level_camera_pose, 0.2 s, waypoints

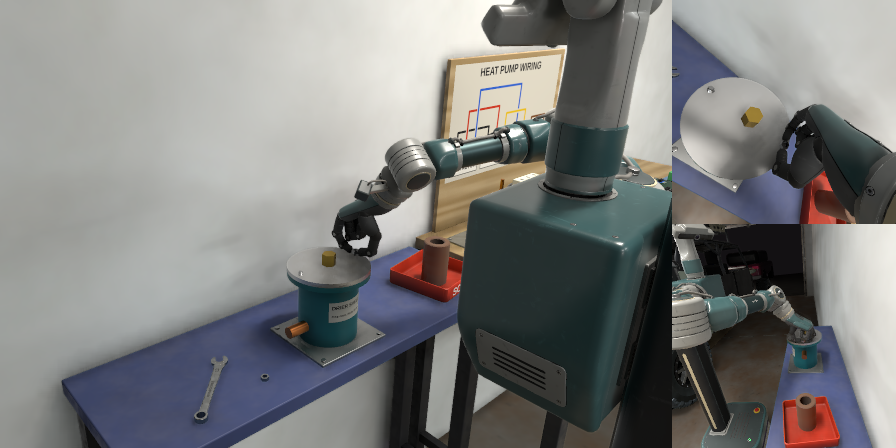R 49 478 1023, 2 100 -2, -74 2 68, 7, tips 18 31 106, 19 61 108, 6 45 62, -10 42 56, -22 41 51. Camera 1407, 1 38 93, 100 -2 0
R512620506502600498426502568007t500500500i500500500m500500500r500500500l500500500

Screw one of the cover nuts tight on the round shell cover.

R512619506501600499405501533011t500497500i499504499m500499506r500498505l500498504
